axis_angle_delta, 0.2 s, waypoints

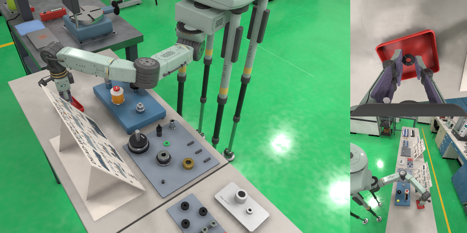R 752 -242 34, 0 0 -100, 38 93 0, 23. Base. Camera 1191 740 908, -55 -46 -70, -66 75 2

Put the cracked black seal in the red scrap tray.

position: 0.1 0.0 -1.2; rotation: -0.72 -0.63 0.28 0.1; gripper: 1.6
base: 0.0 0.0 0.0
